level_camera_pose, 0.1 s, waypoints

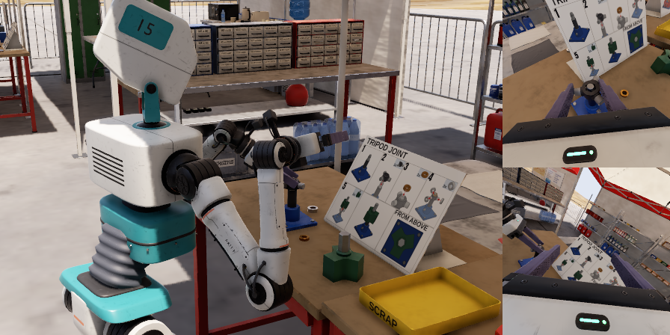R 173 401 1438, 52 13 85, 82 -36 -45, 128. L 132 605 1732, 82 57 -7, -7 -1 -100, 61. Base. Camera 743, 0 31 95, 100 0 0
R543600609552513585582464455128 L533651683582557493493499400061 B500500500

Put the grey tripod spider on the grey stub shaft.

L533652683581558494493500400075
